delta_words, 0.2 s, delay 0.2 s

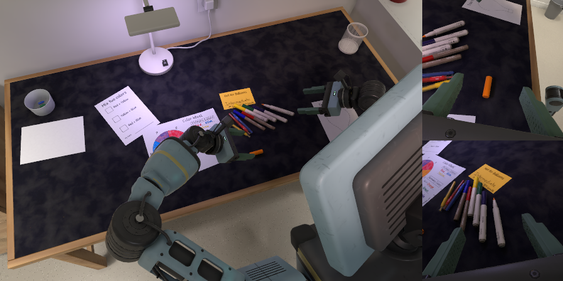R 339 865 602, -77 56 29, 35 0 94, 77. L 127 866 433, 78 57 25, 31 -1 -95, 77. Camera 970, 2 89 46, 100 -2 0

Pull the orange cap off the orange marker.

R right 8 up 10 near 3 tipaway 0 L left 8 up 10 near 2 tipaway 0
